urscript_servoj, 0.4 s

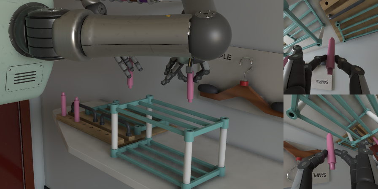R joints 93 66 -76 117 -73 2 13, 561 -238 297, 40 35 -85, -64 76 1, 13, tips 0 -15 144, 23 84 143, 0 16 146, -23 77 145. L joints 115 36 -105 119 -60 -7 52, 563 55 286, 44 -29 -85, 53 85 -1, 13, tips 0 16 144, 23 -84 143, 0 -15 145, -23 -81 144. Torso joints 807. Base. Camera -412 -1058 593, 66 71 -27, 74 -68 2
servoj([1.6229, 1.1485, -1.3265, 2.0417, -1.2675, 0.0421, 0.2345]) # right
rq_move(228) # right
set_thumb([0.000, -0.015, 0.144]) # right
set_index([0.023, 0.084, 0.143]) # right
set_middle([0.000, 0.016, 0.146]) # right
set_ring([-0.023, 0.077, 0.145]) # right
servoj([2.0017, 0.6219, -1.8278, 2.0683, -1.0466, -0.1291, 0.9018]) # left
rq_move(228) # left
set_thumb([0.000, 0.016, 0.144]) # left
set_index([0.023, -0.084, 0.143]) # left
set_middle([0.000, -0.015, 0.145]) # left
set_ring([-0.023, -0.081, 0.144]) # left
set_torso([0.807])
set_base([0.000, 0.000, 0.0000])

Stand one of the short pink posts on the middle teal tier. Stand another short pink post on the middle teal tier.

servoj([1.6247, 1.2838, -1.3277, 1.9345, -1.2774, 0.0655, 0.1461]) # right
rq_move(255) # right
set_thumb([0.000, 0.013, 0.128]) # right
set_index([0.023, 0.088, 0.140]) # right
set_middle([0.000, -0.026, 0.119]) # right
set_ring([-0.023, 0.078, 0.145]) # right
servoj([2.0138, 0.3607, -1.7904, 1.9144, -1.1522, -0.1443, 1.1825]) # left
rq_move(255) # left
set_thumb([0.000, -0.011, 0.129]) # left
set_index([0.023, -0.088, 0.140]) # left
set_middle([0.000, 0.026, 0.118]) # left
set_ring([-0.023, -0.081, 0.145]) # left
set_base([0.000, 0.000, 0.0001])
